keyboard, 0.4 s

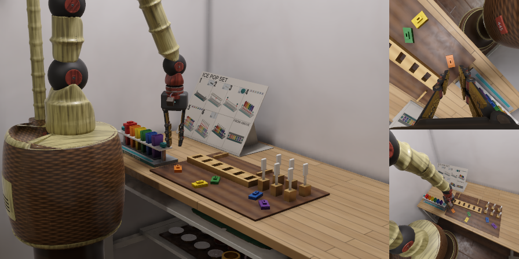R -72 649 2115, -1 100 1, -99 -1 11, 26. Base. Camera 767, 0 28 96, 100 0 0

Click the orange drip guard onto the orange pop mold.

> d12 f36 s17 q3
